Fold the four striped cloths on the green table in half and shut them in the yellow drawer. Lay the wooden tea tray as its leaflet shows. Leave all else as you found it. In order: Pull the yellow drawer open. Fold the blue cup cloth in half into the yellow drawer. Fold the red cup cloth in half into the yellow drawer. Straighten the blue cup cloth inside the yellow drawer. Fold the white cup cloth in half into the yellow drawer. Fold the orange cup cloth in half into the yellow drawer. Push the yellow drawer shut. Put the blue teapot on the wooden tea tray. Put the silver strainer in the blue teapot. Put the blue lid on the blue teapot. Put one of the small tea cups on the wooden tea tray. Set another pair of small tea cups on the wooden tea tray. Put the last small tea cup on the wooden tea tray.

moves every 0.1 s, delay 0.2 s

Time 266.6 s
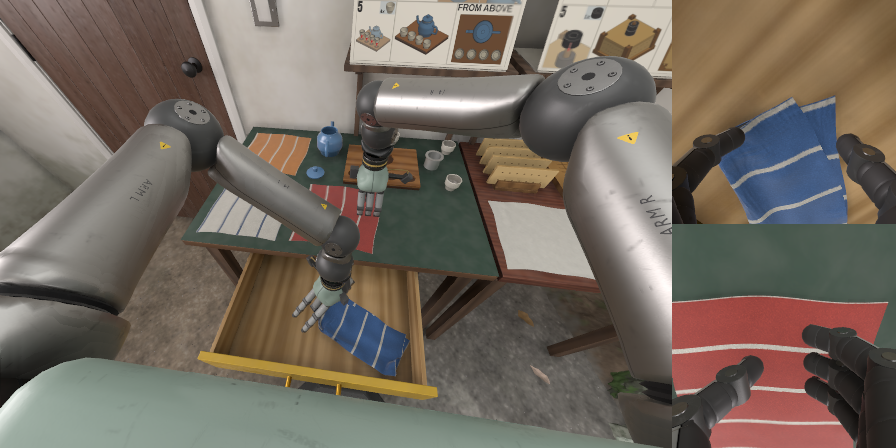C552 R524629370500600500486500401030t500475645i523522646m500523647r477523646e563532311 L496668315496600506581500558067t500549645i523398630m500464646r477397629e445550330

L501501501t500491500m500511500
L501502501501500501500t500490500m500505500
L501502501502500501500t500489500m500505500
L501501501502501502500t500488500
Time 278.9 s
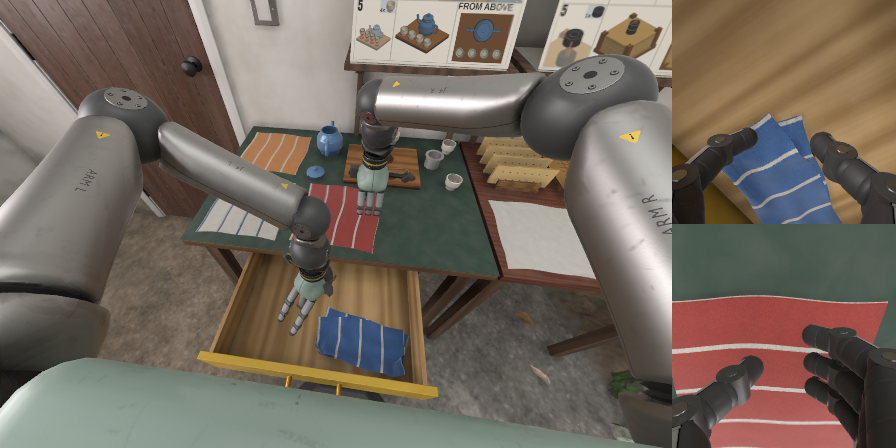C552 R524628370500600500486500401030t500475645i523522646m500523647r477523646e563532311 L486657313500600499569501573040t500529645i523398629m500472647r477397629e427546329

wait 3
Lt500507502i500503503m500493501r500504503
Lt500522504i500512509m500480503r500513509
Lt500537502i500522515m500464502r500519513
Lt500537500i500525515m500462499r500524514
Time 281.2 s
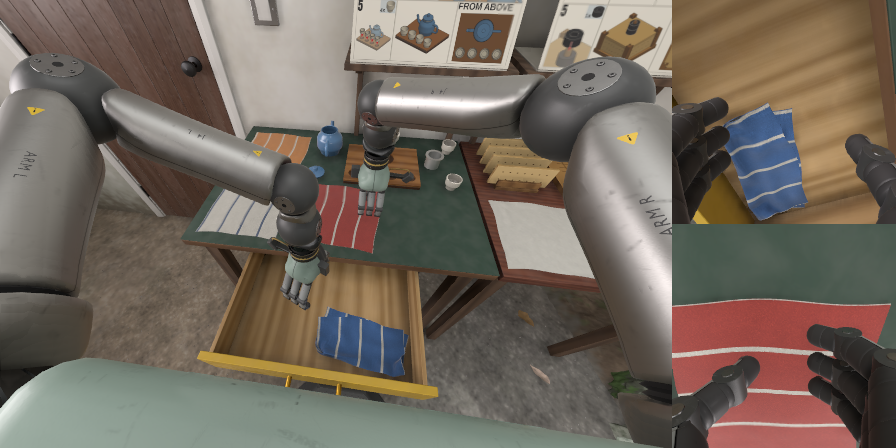C552 R525629371500600500485500401036t500472645i523526646m500526647r477526646e563533311 L483640316500600500553500585087t500557646i523453647m500452647r477452647e419536326

R502500500 L496487511501495500500t500491500i500512500m500512500r500512500
R502500500 L496488514500495500500t500490500i500512500m500512500r500512500
L496488519500495500500t500490500i500506500m500510500r500511500
R502500499499500500500 L496489523500496500500t500490500i500505500m500505500r500505500
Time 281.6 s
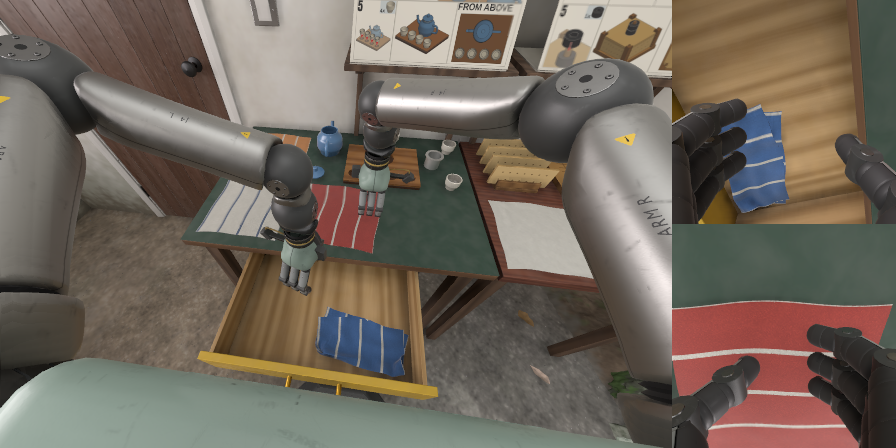C552 R525629371500600500484500401036t500472645i523526646m500526647r477526646e563533311 L481634321500600501545499589065t500548645i523466647m500465647r477465647e416531325

R502500499499501500500 L496489525500496500500t500489500i500504500m500504500r500504500
R502500500 L496490527500495500500t500489500
R502500500 L497491529500495500500t500499500i500501500
R502500499 L497492531500495500500t500491499i500506499m500506499r500506499
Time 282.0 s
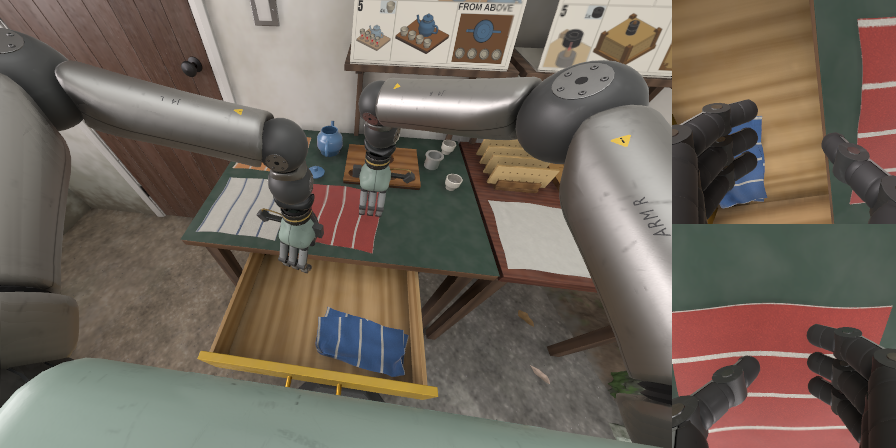C552 R526630371500600499483499401036t500472645i523526646m500526647r477526646e563533311 L480629331500600500539500592047t500537645i523472647m500473647r477472647e413529323

R502500499 L498493530501495500500t500498500i500501500m500501500r500501500e507497501
R502500499500501500500 L498495529501495500500t500495500e510497502
R502500499 L499496528500496500500t500495499i500501499m500500499r500500499
R502500499 L499498527500497500500t500497500i500499500m500498500r500498500
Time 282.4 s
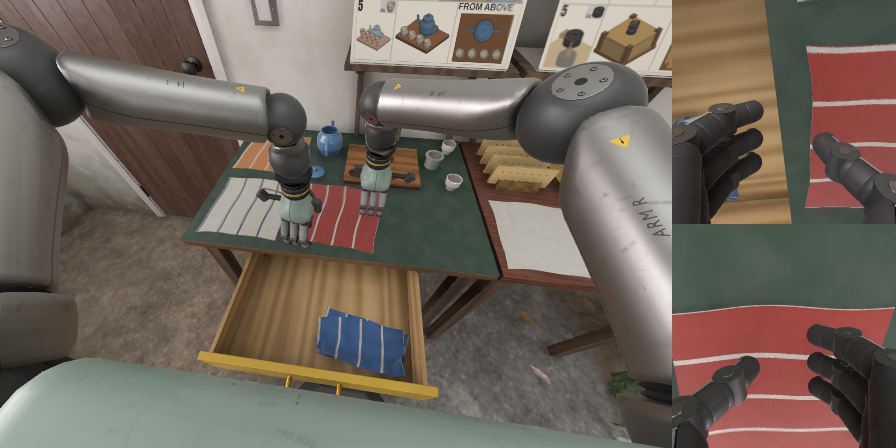C552 R526630372500600499483499401036t500472645i523526646m500526647r477526646e563534311 L479626345500600500532500595037t500531645i523476646m500476647r477476647e413528323

R502500500 L499500525500497501500r500499500
R502500500 L500500524
R502500499500501501500 L500500523501498500500
R502500499 L500500522501498500500i500499500
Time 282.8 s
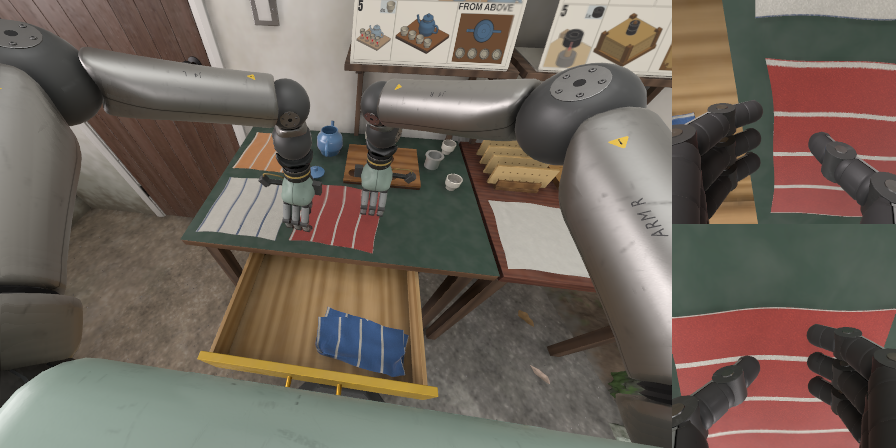C552 R527630372500600499482499402036t500472645i523526646m500526647r477526646e563534311 L478626357500600499527501596036t500528645i523475646m500474646r477475647e417528324

R502500499 L501501522500498500500
L501502522500498500500
R502500499 L500503521500498500500
R502500500499501500500 L501503519
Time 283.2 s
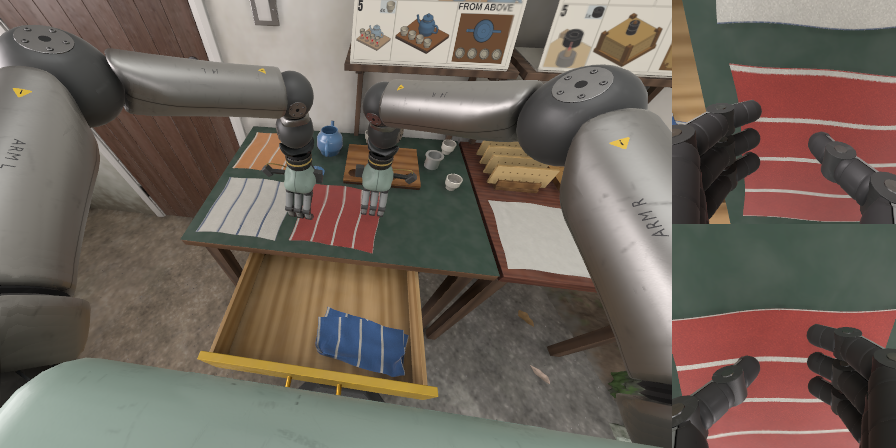C552 R527631372499600499482499402036t500472645i523526646m500526647r477526646e564534311 L479627367500600499524501597036t500528645i523474647m500474647r477474647e422529326

L501503518500499500500
R501499499 L501503517500498500500
L501504516
R501499499 L502504515
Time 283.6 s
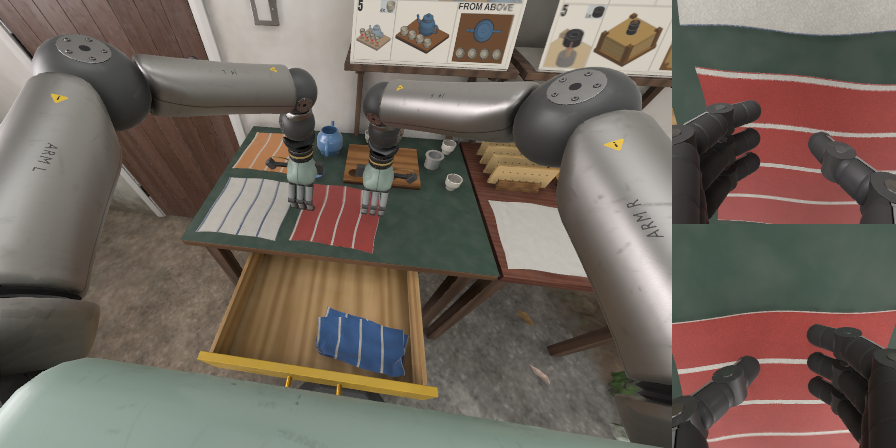C552 R528631373499600498481498402036t500472645i523526646m500526647r477526646e563535311 L479629376500600498522502598036t500528645i523474647m500474647r477474647e428532327

R501500499 L501503513500499500500
L500501507
L500500501
hold
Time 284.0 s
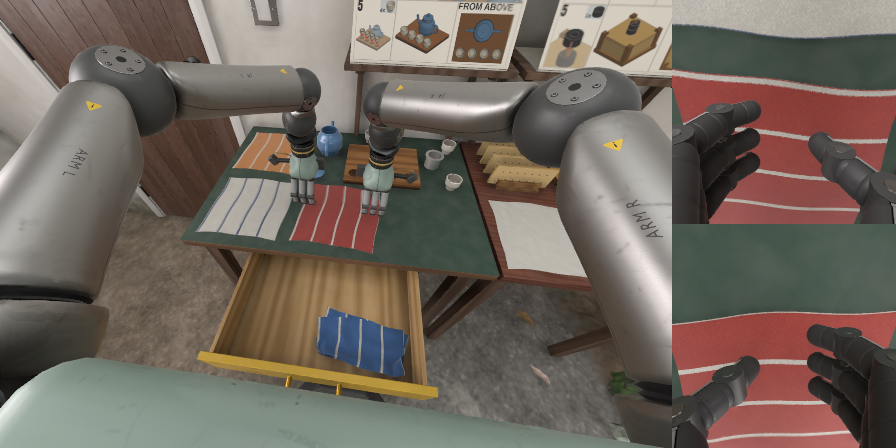C552 R528631373499600498481498402036t500472645i523526646m500526647r477526646e563535311 L479631383500600498520502598036t500528645i523474647m500474647r477474647e435534328

hold
hold
R501499498
R502499498
hold
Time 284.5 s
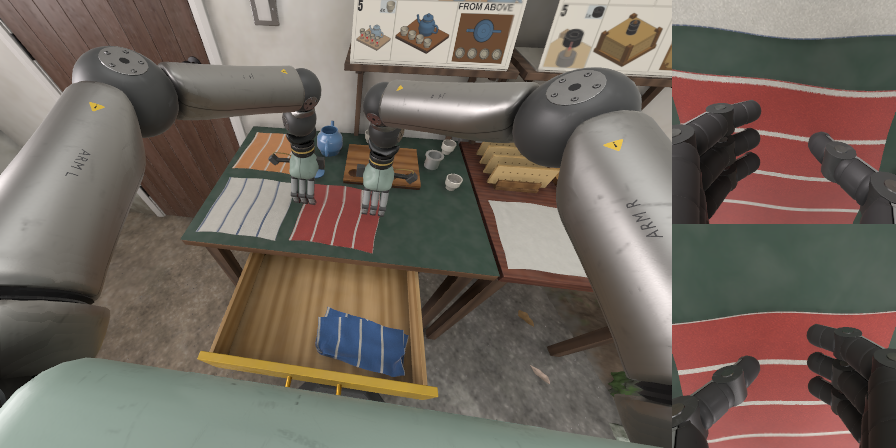C552 R528631373499600498481498402036t500472645i523526646m500526647r477526646e563535312 L479631383500600498520502598036t500528645i523474647m500474647r477474647e435535329

hold
hold
R502503498 L498503498
R504507498 L495507498
R504510498 L493510498
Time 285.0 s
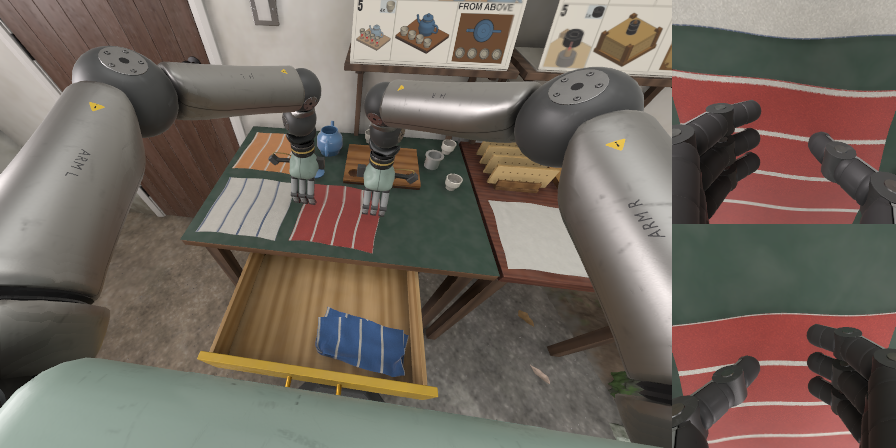C552 R528631373499600498481498402036t500472645i523526646m500526647r477526646e563535311 L479631383500600498520502598036t500528645i523474647m500474647r477474647e435535329

R504511499 L494511498500499500500
R503512499 L495512498
R502513499 L496513498
R501513499 L498513498
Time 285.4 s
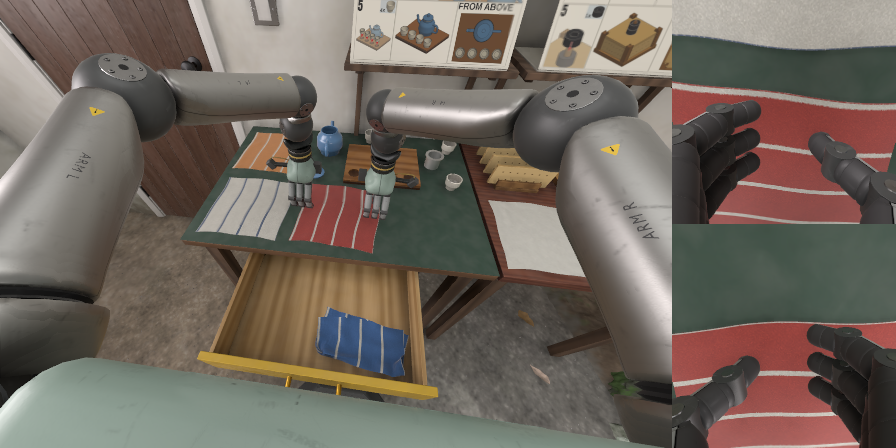C552 R530635373499600498481498402036t500472645i523526646m500526647r477526646e564537312 L477635383500600498520502598036t500528645i523474647m500474647r477474647e433537329

R501512498 L500513498
R501510498 L500512498
R501508499501501500500 L500509499
R500505499 L500504499
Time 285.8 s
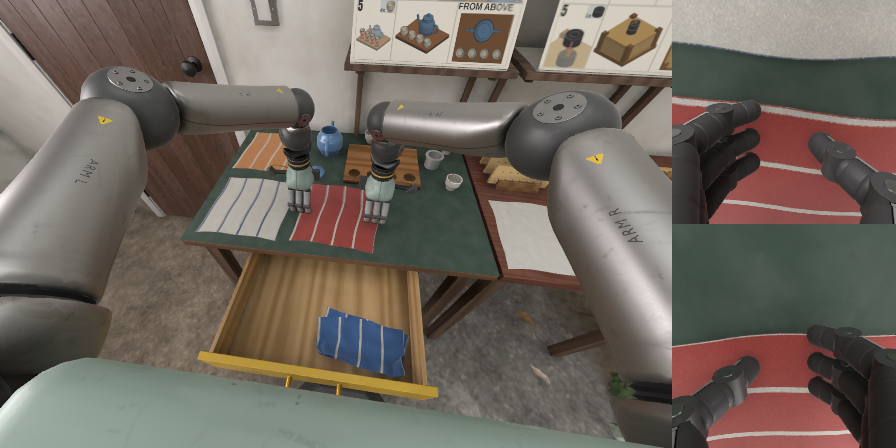C552 R530641373499600498481498402036t500472645i523526646m500526647r477526646e564541312 L476641382500600498519502598036t500528645i523474647m500474647r477474647e433540329

R500501498500500500500
hold
hold
hold
